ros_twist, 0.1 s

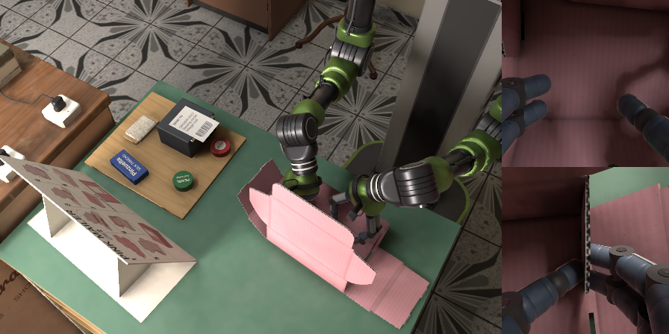R 561 -104 838, 48 -10 -87, -3 -99 10, 0, tips 0 -8 144, 12 8 146, -12 5 147. L 515 45 892, 28 -11 -95, -4 -99 10, 53, tips 0 34 145, 12 -34 146, -12 -37 147. Base. Camera 1061 255 1989, -41 -37 -83, -63 78 -4

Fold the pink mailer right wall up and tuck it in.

right_twist: {linear: {x: 0.000, y: 0.000, z: 0.000}, angular: {x: 0.00, y: 0.00, z: 0.00}}
right_gripper: {position: 0.000}
right_thumb: {thumb_x: 0.000, thumb_y: -0.011, thumb_z: 0.014}
right_index: {index_x: 0.000, index_y: 0.000, index_z: 0.000}
right_middle: {middle_x: 0.000, middle_y: 0.000, middle_z: 0.000}
left_twist: {linear: {x: 0.000, y: 0.000, z: 0.000}, angular: {x: 0.00, y: 0.00, z: 0.00}}
left_gripper: {position: 0.038}
left_thumb: {thumb_x: 0.000, thumb_y: -0.061, thumb_z: -0.001}
left_index: {index_x: 0.000, index_y: 0.051, index_z: 0.000}
left_middle: {middle_x: 0.000, middle_y: 0.050, middle_z: 0.001}
cmd_vel: {linear: {x: 0.000, y: 0.000}, angular: {z: 0.00}}
